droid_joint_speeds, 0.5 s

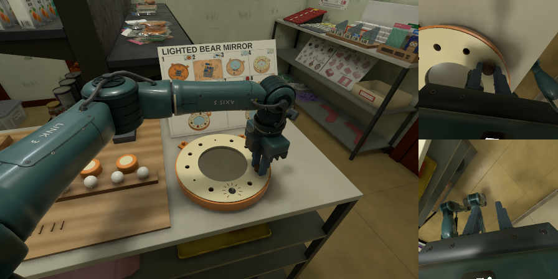R joints 125 80 -110 130 -76 98 54, 316 -316 157, 0 0 -100, -6 -100 0, 30. L joints 88 11 -92 75 -91 88 -168, 507 10 53, 0 0 -100, -79 -62 0, 24. Torso joints 310. Base. Head 17 39. Camera 111 25 448, 74 23 -63, 30 -96 0

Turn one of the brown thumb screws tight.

[0.00, 0.00, 0.00, 0.00, 0.00, 0.00, 0.00, 0.73, 0.00, 0.00, 0.00, -0.02, 0.01, 0.01, 0.21, 0.65, 0.000, 0.000, 0.000, 0.000, 0.00, 0.00]
